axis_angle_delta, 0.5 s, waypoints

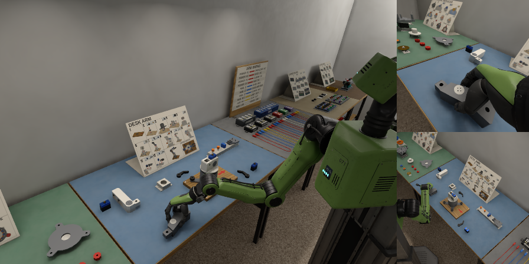R 597 -182 27, 18 29 -94, 86 -51 1, 33, tips 15 21 124, 23 68 125, 5 70 125, -10 41 59. Base. Camera 654 532 826, -16 -87 -46, -99 15 6

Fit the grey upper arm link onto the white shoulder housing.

position: 0.8 0.4 3.3; rotation: -0.64 -0.08 0.77 15.4; gripper: 1.9; thumb: 0.3 3.4 -1.2; index: -0.2 -1.7 -0.5; middle: 0.0 -1.7 -0.6; ring: 0.0 0.2 -0.3
base: 0.0 0.0 0.0
